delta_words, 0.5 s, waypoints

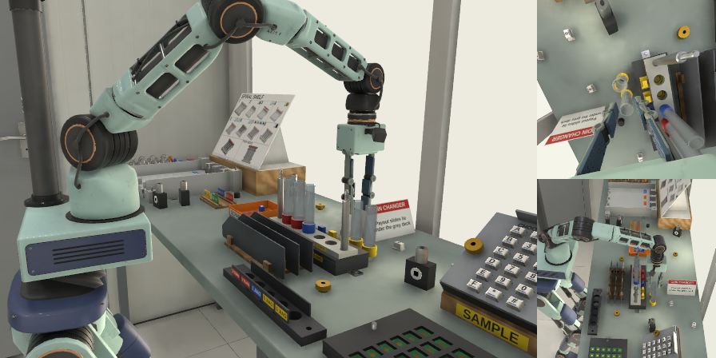R 208 262 951, 0 100 0, -87 0 -50, 37. Base. Camera 383, 0 21 98, 100 0 0

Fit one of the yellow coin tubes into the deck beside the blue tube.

R up 10 tipaway 0 close 17 B500500500
